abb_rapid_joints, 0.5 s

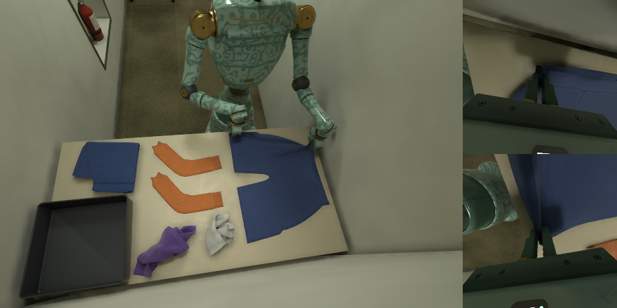R joints 27 22 -48 103 77 -128 13, 368 -124 51, -1 -1 -100, 99 -10 -1, 11. L joints 37 4 5 65 42 -120 119, 529 292 51, 1 0 -100, 99 -10 1, 9. Torso joints 413. Base. Camera 977 -396 1186, -39 18 -90, 23 97 10
T_ROB_R: MoveAbsJ [26.6,21.6,-48.4,103.4,77.3,-127.9,12.7], vmax, fine, tool0;
T_ROB_R: g_MoveTo 10.7;
T_ROB_L: MoveAbsJ [36.8,3.5,4.6,64.9,41.7,-120.2,119.3], vmax, fine, tool0;
T_ROB_L: g_MoveTo 8.9;
Set_torso [413.1];
Set_base [0.0,0.0,0.0];

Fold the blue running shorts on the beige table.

T_ROB_R: MoveAbsJ [26.4,24.7,-51.3,114.5,86.8,-137.6,27.0], vmax, fine, tool0;
T_ROB_R: g_MoveTo 5.7;
T_ROB_L: MoveAbsJ [30.8,-1.3,11.6,81.6,44.9,-137.0,123.9], vmax, fine, tool0;
T_ROB_L: g_MoveTo 4.9;
Set_base [-0.1,-0.1,0.0];
